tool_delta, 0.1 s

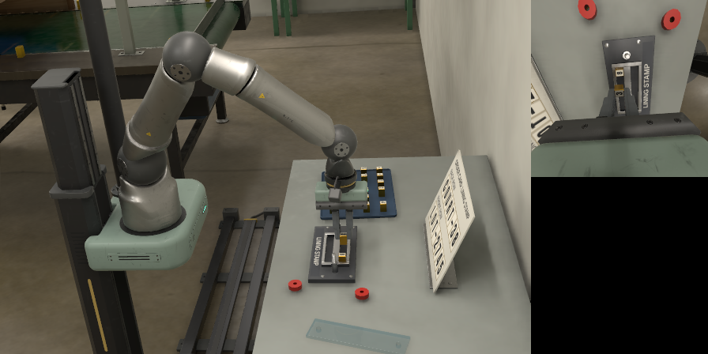R 91 904 1438, 0 100 0, -99 0 13, 15. Base. Camera 977, -4 46 89, 100 9 0

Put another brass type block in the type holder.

R509503507500500500485 B500500500
